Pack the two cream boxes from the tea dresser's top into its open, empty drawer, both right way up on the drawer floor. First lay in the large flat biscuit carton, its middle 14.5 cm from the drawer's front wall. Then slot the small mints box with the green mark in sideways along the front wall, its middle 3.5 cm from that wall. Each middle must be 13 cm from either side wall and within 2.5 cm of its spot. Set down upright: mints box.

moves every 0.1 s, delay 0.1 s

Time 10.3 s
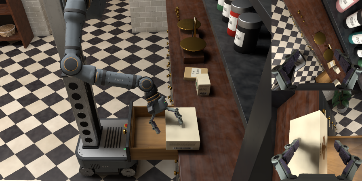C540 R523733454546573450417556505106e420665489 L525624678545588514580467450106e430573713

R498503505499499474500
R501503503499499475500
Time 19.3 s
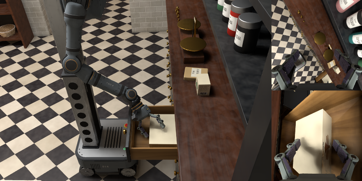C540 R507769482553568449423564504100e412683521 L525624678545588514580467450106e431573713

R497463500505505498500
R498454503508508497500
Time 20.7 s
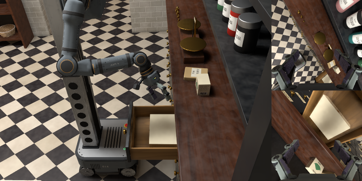C540 R519725496542585468450551570106e413673501 L525624678545588514580467450106e430573713

R552477536518517496500
R552478537519516495500
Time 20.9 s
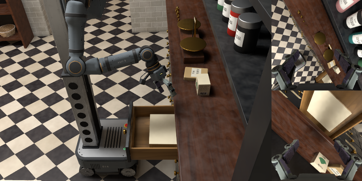C540 R527722502541587472459545579106e420679507 L525624678545588514580467450106e430573713

R552480536519516495500
R551486535519516495500
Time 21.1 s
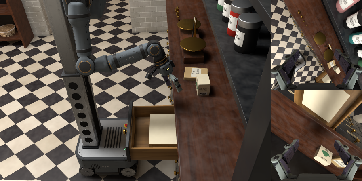C540 R537718509541589479469535589106e434684518 L526624678545588514580467450106e430573713

R551492533519517495500
R551499532519517495500
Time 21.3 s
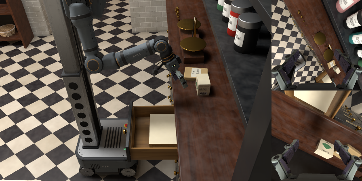C540 R543716513541590483476528593106e439684521 L525624678545588514580467450106e430573713

R551504531518517495500
R548506528517516495500
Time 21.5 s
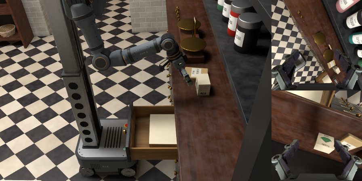C540 R554717520542590490488516598106e451684528 L525624678545588514580467450106e430573713

R543506525515514495500
R533505519512511496500
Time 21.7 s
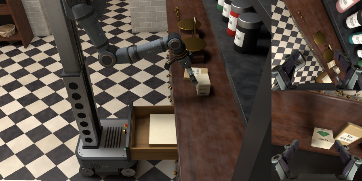C540 R561718524543590494497508600106e457682532 L526624678545588514580467450106e430573713

R522503513508507497500
R511502506505504498500
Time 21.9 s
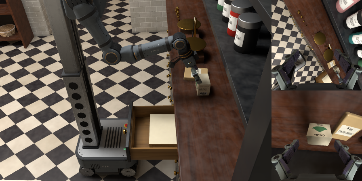C540 R565719527544590497501503600106e459681533 L526624678545588514580467450106e430573713

hold
hold
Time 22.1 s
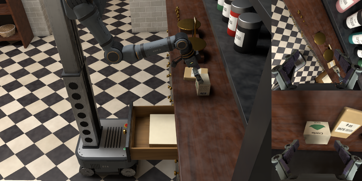C540 R567719528544590498504500600106e461681534 L526624678545588514580467450106e430573713

hold
R499499499500500499500
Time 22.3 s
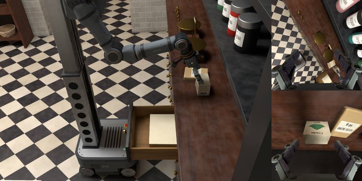C540 R567719528545589498504500600106e461681534 L525624678545588514580467450106e430573713

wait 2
R500502499
R501506500500501500500
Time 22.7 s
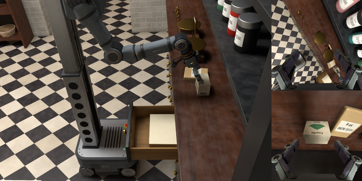C540 R567719528545589498504500600106e461681534 L526624678545588514580467450106e430573713

R504512500
R507517500
